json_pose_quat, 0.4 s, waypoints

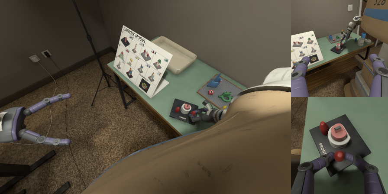R 166 -411 58, 57 6 -82, 10 -99 -1, 19, tips 0 -18 145, 0 18 146. L 314 91 342, -24 -93 -28, -96 26 -4, 126, tips 0 75 146, 0 -74 147. Base. Camera 73 -37 667, 46 -28 -84, -53 -85 0
{"right": {"position": [0.166, -0.411, 0.058], "rotation": [0.018, -0.952, -0.048, -0.301], "gripper": 0.019, "thumb": [0.000, -0.018, 0.145], "index": [0.000, 0.018, 0.146]}, "left": {"position": [0.314, 0.091, 0.342], "rotation": [0.467, 0.476, -0.642, 0.379], "gripper": 0.126, "thumb": [0.000, 0.075, 0.146], "index": [0.000, -0.074, 0.147]}, "base": [0.000, 0.000, 0.000]}

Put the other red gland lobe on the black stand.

{"right": {"position": [0.166, -0.411, 0.047], "gripper": 0.004, "thumb": [0.000, -0.005, 0.141], "index": [0.000, -0.001, 0.138]}, "left": {"rotation": [0.466, 0.475, -0.643, 0.379]}}
